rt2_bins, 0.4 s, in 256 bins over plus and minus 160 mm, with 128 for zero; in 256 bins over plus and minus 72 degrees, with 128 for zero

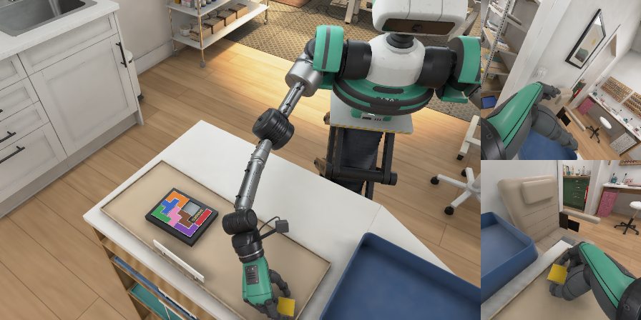R 740 -246 20, 3 60 -80, 100 -4 1, 30, tips 15 15 125, 15 77 126, 6 43 75, -10 40 66, -21 39 59. L 517 129 429, 69 -67 -27, -72 -68 -14, 96, tips 15 12 123, 21 -106 124, 4 -106 125, -13 -107 122, -28 -104 102. Base. Camera 1082 -292 836, -69 -12 -71, -17 99 0

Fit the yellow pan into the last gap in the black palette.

0 128 128 129 128 128 128 236 128 132 128 128 122 128 128 128 128 128 128 128 128 128 128 128 128 128 128 128 128 0 128 128 128 128 128 128 128 128 128 128 128 128 128 128 128 128 128 128
